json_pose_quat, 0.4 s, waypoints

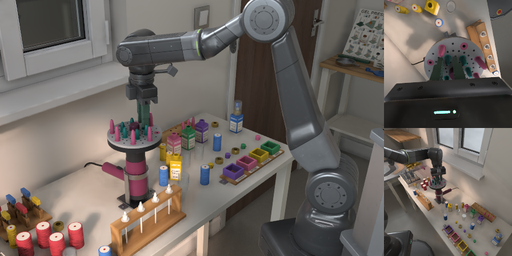R 425 403 259, 0 0 -100, -98 -18 0, 20. Base. Camera -715 583 831, 85 -24 -46, -26 -96 2
{"arm": {"position": [0.425, 0.403, 0.259], "rotation": [0.001, -0.768, 0.640, 0.001], "gripper": 0.020}, "base": [0.000, 0.000, 0.000]}

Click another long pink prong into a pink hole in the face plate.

{"arm": {"position": [0.461, 0.382, 0.299], "rotation": [-0.002, -0.767, 0.642, 0.001]}}
